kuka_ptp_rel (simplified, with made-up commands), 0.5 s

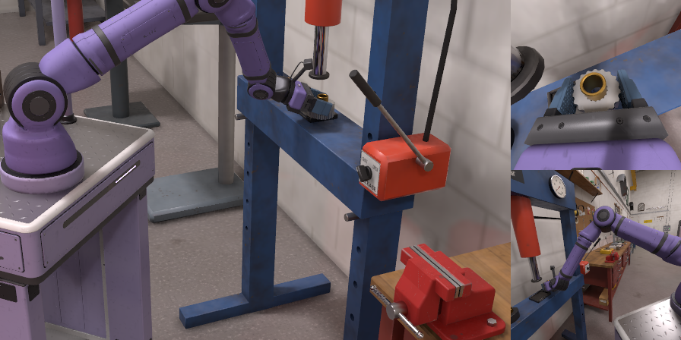R joints -42 57 23 96 -142 54 -35, 725 566 63, 82 46 -35, 48 -88 -1, 65. Camera 1258 -1448 877, -31 84 -44, 94 35 3

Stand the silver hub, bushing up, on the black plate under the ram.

PTP_REL {A1 -0.15, A2 0.00, A3 0.01, A4 0.10, A5 0.12, A6 0.18, A7 0.03}
GRIP(53.9)
